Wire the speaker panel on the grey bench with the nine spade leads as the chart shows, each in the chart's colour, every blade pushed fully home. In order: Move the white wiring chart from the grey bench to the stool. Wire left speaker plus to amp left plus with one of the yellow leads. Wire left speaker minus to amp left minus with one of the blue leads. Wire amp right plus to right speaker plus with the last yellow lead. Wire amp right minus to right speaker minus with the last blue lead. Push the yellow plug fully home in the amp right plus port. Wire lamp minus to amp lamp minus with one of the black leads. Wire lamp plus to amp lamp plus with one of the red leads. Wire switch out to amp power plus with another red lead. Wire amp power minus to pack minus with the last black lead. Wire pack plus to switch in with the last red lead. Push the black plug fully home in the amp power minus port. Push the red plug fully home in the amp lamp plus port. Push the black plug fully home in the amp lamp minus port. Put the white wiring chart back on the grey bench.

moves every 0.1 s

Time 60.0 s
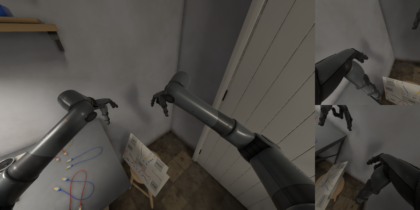C535 R503592369500600500441500581071t516487622i529605623m506544575r487540566e583581299 L435597364518597514499514401096t517513622i529394623m506393625r487459567e387595262 E500536

hold
B500500501
B500500504
B500500510
B500500517
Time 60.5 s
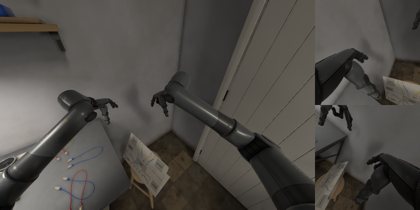C535 R503592369500600500441500581071t516487622i529605623m506544575r487540566e582581299 L435597364518597514499514401096t517513622i529394623m506393625r487459567e387595262 E500536

B500500522
R498500500500499500500 B500500527
L499500499 B500500532
B500500537
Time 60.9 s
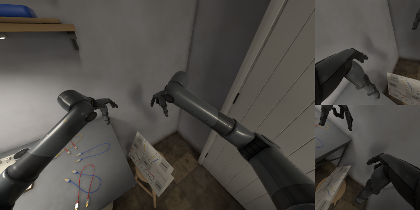C535 R503592369500600500441500580071t516487622i529605623m506544575r487540566e581581300 L435597364518597514499514401096t517513622i529394623m506393625r487459567e387595261 E500536

B500500542
L499500500 B500500546
B500500551
R499499500 B500500555
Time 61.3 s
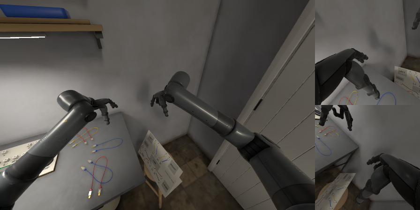C535 R503592369500600500441500580071t516487622i529605623m506544575r487540566e582581299 L435597364518597514499514401096t517513622i529394623m506393625r487459567e387595262 E500536

B500500559
R499500499 L499500499 B500500563
B500500567
B500500571
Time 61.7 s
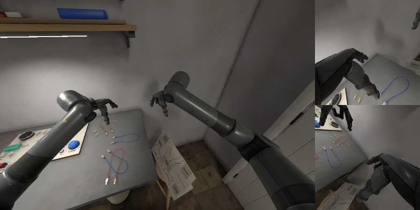C535 R503592369500600500441500580071t516487622i529605623m506544575r487540566e582581299 L435597364518597514499514401096t517513622i529394623m506393625r487459567e387595262 E500536

B500500574
B500500577
L500499499 B500500579
B500500581
